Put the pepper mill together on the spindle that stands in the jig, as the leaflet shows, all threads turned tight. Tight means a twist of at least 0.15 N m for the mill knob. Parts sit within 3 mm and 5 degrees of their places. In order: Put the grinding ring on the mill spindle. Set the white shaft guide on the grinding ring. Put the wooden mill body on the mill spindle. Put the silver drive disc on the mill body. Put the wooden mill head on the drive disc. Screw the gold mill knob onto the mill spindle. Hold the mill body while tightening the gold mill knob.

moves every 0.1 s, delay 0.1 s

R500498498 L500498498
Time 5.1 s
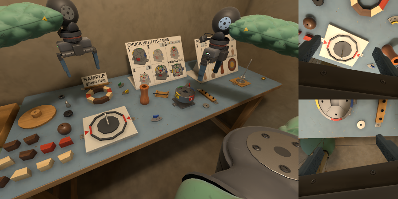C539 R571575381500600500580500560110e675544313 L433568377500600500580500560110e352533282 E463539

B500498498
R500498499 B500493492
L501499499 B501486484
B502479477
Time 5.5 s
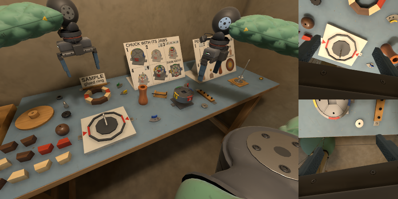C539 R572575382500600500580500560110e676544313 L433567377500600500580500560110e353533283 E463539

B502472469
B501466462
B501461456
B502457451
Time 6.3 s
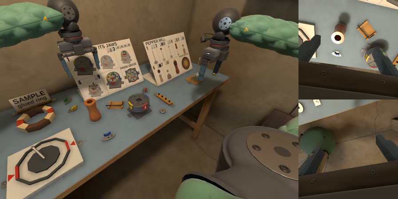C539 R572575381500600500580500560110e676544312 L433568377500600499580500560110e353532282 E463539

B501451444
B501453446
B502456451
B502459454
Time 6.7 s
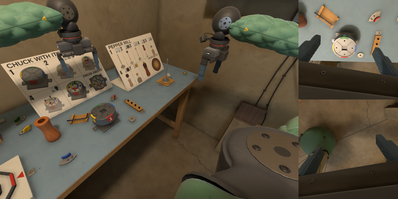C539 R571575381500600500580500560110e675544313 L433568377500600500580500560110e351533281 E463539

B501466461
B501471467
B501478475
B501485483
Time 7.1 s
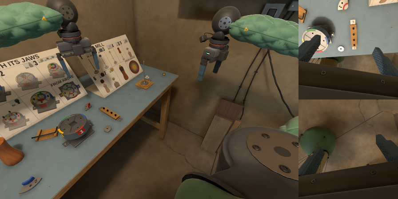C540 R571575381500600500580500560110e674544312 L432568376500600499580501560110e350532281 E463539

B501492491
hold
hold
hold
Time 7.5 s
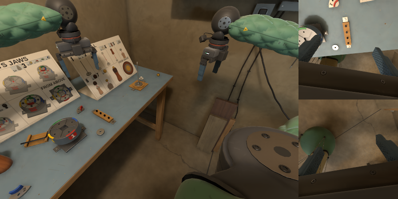C539 R571575381500600500580500560110e675544313 L432568377500600500580500560110e352533281 E463539

hold
hold
L500499499 E511499
E537498
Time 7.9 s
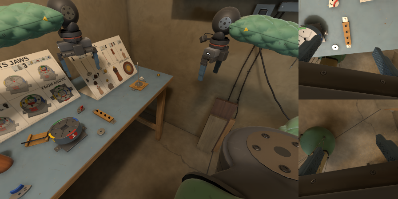C539 R574575380500600500581500559110e676544309 L435568378500600500581500558110e353533285 E464539

E571495
E604493
L500498498 E626491
E633491
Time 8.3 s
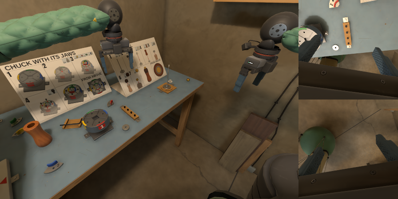C538 R622576346500600500596500528110e694544245 L491568392500600500596500527110e381533332 E484538

E622492
E596494
E561496
hold
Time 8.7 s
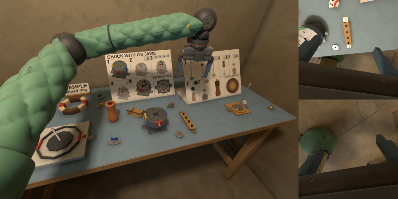C536 R662577280500600500598500482110e681545158 L565569380500600500598500481110e441534375 E511536

hold
hold
hold
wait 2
R501502517500519500497 L478503504502500499500
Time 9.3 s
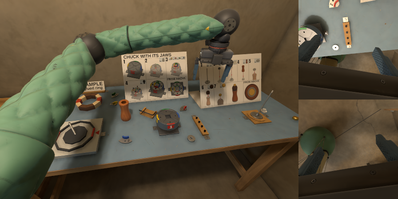C536 R663577276500600500598500479110e680545154 L569569378500600500598500479110e444534377 E512536

R504506534500539500494 L458507509503499499495
R505509546500550500500 L444510513504499499500
R507509548500553499496 L444510512504500499493
R509510547501554499500 L445509511505500499500
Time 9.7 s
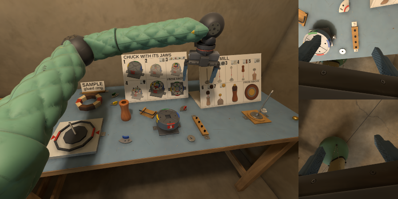C536 R667580293500600499566500425100e688546170 L550573383501600505598500480103e424537376 E512536

R509510546501555500497 L445509510505499499497
R509511546501556500500 L444509510505499499500e450508489
R509510547500556499496 L443509511504499500497e448506486
R508510547500554499500 L444510512504499500500
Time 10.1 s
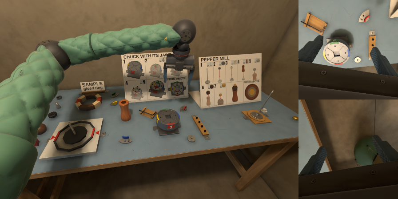C536 R670585310500600500502500400093e694553191 L530577387502599512598500480097e401540371 E512536

R508510547501554499497 L445510512504499499500
R509510548501556499500e507518554 L443509511505499499500
R509510546500554499497e504516553 L444509510505500499495
R509510548500555499500e502516553 L443510511505500499500
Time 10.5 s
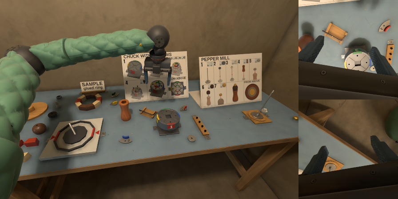C536 R675590332500600499425499434087e697560210 L505582393504598519598500482092e379544361 E512536

R509511547501555499496 L444510512504499500500
R509510548501555499500 L444509512505499500500
R509510547500554499497 L446510511505499499495
R509510547500555500500 L444510511505499499500
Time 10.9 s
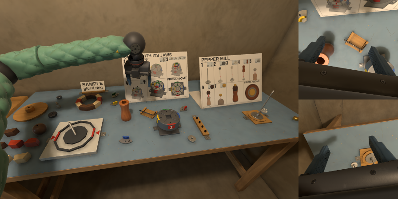C536 R680595352500600499400500507080e697566230 L483587398505597525598500482087e359549349 E512536

R509510546501555499496 L444510512504499499500e462509467
R509510547501555499500e490511551 L444509511505499500500e462507465
R508510547500555499497 L444509511505499500495e466507465
R509509547500555499500 L444510511505500499500
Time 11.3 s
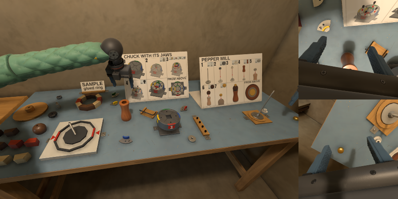C536 R683599369499600499427500569073e693570248 L463590402505595531599500484082e343552333 E512536

R509510547501554499497 L444510511504500499497
R509509545501552499500 L443510511505499499500
R508508540500547499500 L444509512505499499500
R505504525500530499500 L443510512505499500500
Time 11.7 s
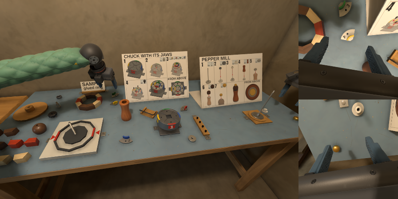C536 R688604390499600499502501600070e688574266 L437595408506592538599500484079e330555315 E512536

L444509511505499500495
L445509510505499499500e482503467
L445508510505499499500e484502469
R500499499 L445509511505499500500e487502471
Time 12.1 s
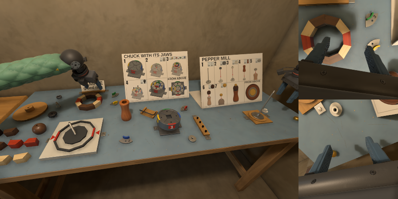C536 R688605393500600499512501599070e687574268 L417600412507590543599500485074e321557299 E512536

L446511512505499500495e489503474
L444510513505499499500e490501475
L445509511505500499500
L446508510505500500500
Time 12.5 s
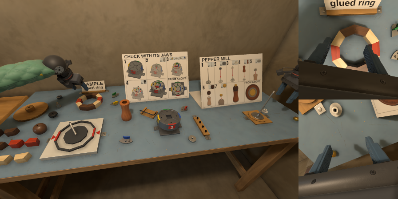C536 R689605393500600499512501599070e687574269 L392605418507586550599500486069e316558286 E512536

L444509511505499500494
L445510511506499499500
L445510511506499499497
L447511511506499500500
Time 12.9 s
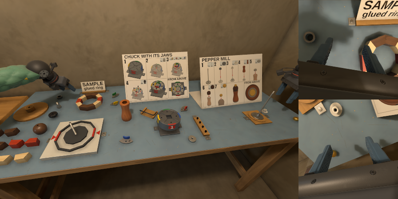C536 R689605393500600500512500599070e687574269 L372609423508583556599500487060e313557277 E512536

L449512511505499500500
L460513508504499500500
L474512504
L489507501
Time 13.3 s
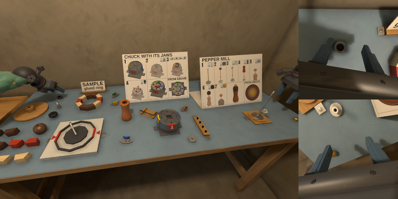C536 R689605393500600500512500599070e687574269 L352616428507579561599500488060e312557273 E512536

L497501500501500500500
L501498499
hold
hold
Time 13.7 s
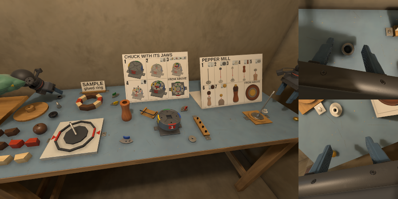C536 R689605393500600500512500599070e687574269 L351617428507579561599500488060e312557273 E512536

hold
R501498498 L502497499
R502498497 L503496498
R503498497 L503496498
hold
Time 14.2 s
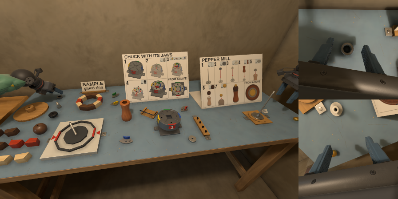C536 R689605393500600500512500599070e687574268 L352616428507579561599500488060e312557273 E512536

hold
hold
L501508500500500500495
L502517501500500500492
L502519501
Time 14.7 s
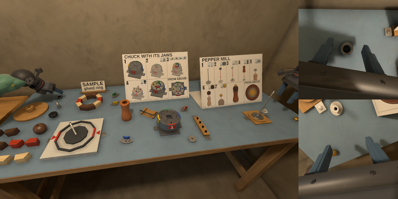C536 R689605393500600500512500599070e687574269 L352619428507579561599500488052e312557274 E512536

L501513500
L501507499
L501504498
hold
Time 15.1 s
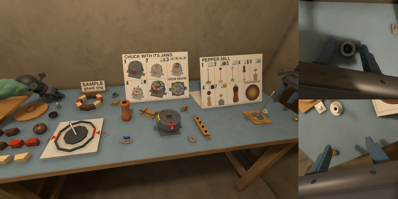C536 R689605393500600499512501599070e687574268 L352625428507579561599500488052e313558275 E512536

L501499499
L501498499500500500460
L501498499500500500460
L501498499500500500460
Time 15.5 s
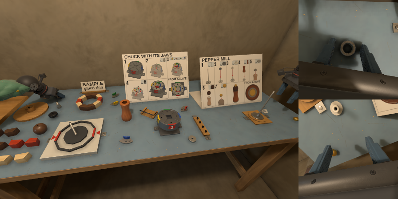C536 R689605393500600499512501599070e687574268 L352625428508579561599500488045e313558275 E512536

L501498499500500500460
L501498499500500500490
L500498499500500500490
L500498499500500500490
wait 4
L502482498500501500500
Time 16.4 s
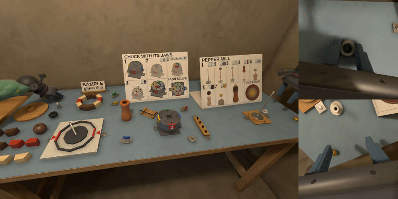C536 R689605393500600500512501599070e687574268 L352625428508579561599500488030e313558275 E512536

L504466498500502500500
L512452497501503500500
R501499498 L522451495500504500500
L535456494500505501500
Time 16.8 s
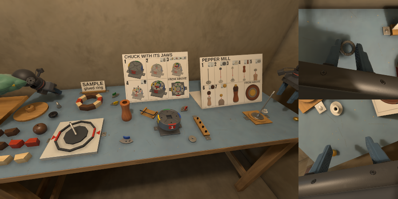C536 R689605393500600500512500599070e688574268 L356612428510579561599500485030e312557273 E512536

L547465493500506500500
L554476492500505500500
L557482490500505500500
L557487490500505500500
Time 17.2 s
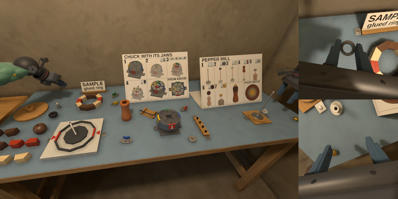C536 R689605393500600499512501599070e687574268 L375599425513579560597500478030e313557277 E512536

L560490490500505499500
L563492489500504500500
Re498502506 L566494489500504500500e511500534
L567493489500505500500
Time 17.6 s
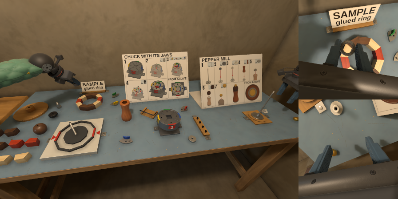C536 R689605393500600500512500599070e687574268 L401596420517579559596500471030e316558286 E512536

L575490488501506499500
L579490487500506500500
L571494487500505500500
L569493488500505500500
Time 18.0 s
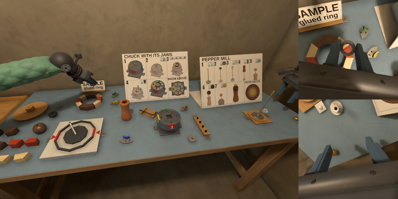C536 R689605393500600499512501599070e687574268 L428593416521579558594500465030e322557302 E512536

L567492488500505500500
L568492488500505499500e532498551
L568493488500505499500e536495552
L567493488500505500500
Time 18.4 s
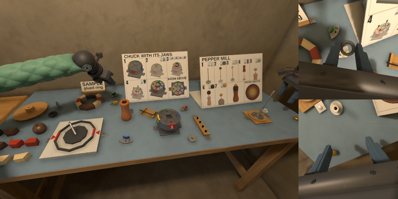C536 R689605392500600499512501599070e687574268 L460591411526579556591500458030e334556321 E512536

L567493488500505500500
L567492489500505500500
L568492488500505499500e550497550
L567493488500505499500e552496547
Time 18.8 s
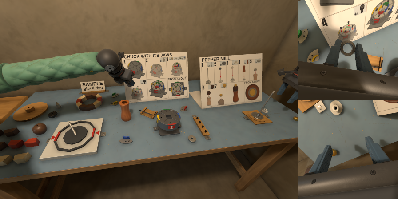C536 R689605392500600499512501599070e687574268 L484589407529579554588500452030e351555341 E512536

L566493488501505499500e554495544
L566493488501505500500
L567492488500505500500
L567492488500505500500
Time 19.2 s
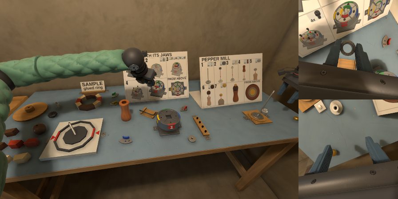C536 R689605392500600500512501599070e687574267 L516586401533579552584500445030e373552358 E512536

L565493489500504499500
L567493488500505499500e566497530
L566492488500505499500e566495526
L565492488501505500500e564494522
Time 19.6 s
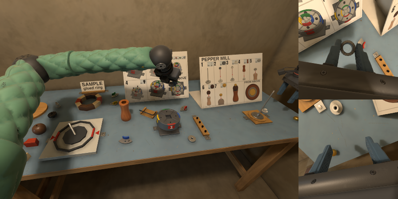C536 R688605392500600499512501599070e686574267 L544584397537579549580500440030e397549369 E512536

L566492488501505500500e566496519
L566493488500505499500e567499515
L566491488500505499500e568499512
L567491488500505499500e570499509
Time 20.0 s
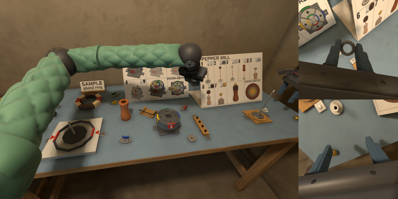C536 R688604392500600499512501599070e686573267 L568580393540579547576500435030e424545376 E512536

L565491488501505499500e566501506
L565493488501505499500
L566493488500505500500
L567493488500505500500
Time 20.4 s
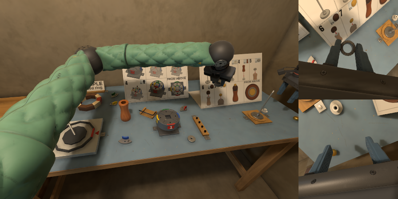C536 R688605392500600500512500599070e686574267 L600579388543579543571500430030e450545377 E512536

L567493489501505499500
L566494489501505499500
L565495489500505499500
L565495488500504499500
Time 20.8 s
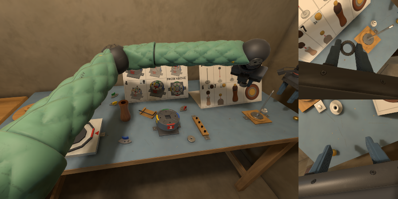C536 R687605392500600500512501599070e685573267 L624578384546579541566500425030e476543372 E512536

L562497489501504499500e567507479
L552499491501504499500e557509480
L537500494e541510484
L518498497500501499500e525508490
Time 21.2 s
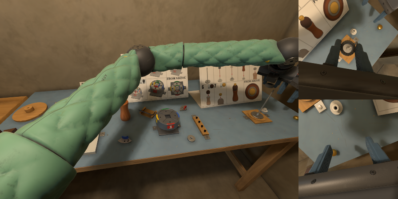C536 R687605392500600500512501599070e685573268 L650577379548579538562500422030e496543365 E512536

hold
hold
hold
hold
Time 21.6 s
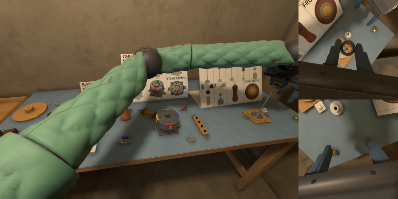C536 R687605392500600500512500599070e685573267 L652577379549579538562500421030e498544365 E512536

hold
L498498499
L497498498
L496498498
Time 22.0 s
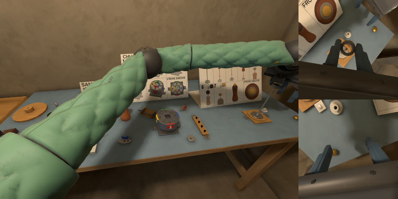C536 R687605392500600500512500599070e685573267 L651577379548579538562500421030e498544365 E512536

hold
hold
hold
L501507500
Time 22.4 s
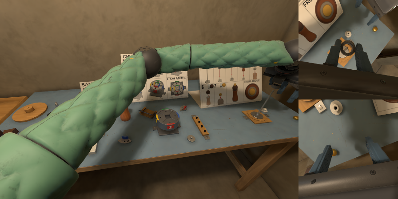C536 R687605392500600500512500599070e685573267 L651577379548579538562500421030e498544365 E512536

L502518501
L501530500
L499536500
L498541499
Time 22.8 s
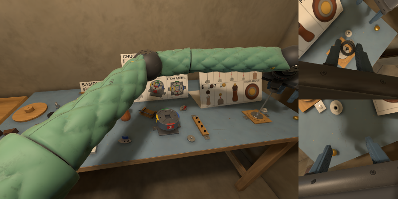C536 R687605392500600500512501599070e685573268 L652589379548579538562500421030e498549365 E512536

L499542499
Re496504508 L499542498e508532497
L499540498
L498539499
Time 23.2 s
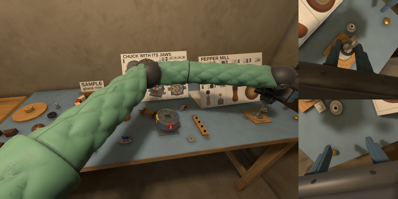C536 R687605392500600500512500599070e685574267 L652605379548579538562500421030e498560365 E512536

L498532500
L498524499
L499515499
L499511498
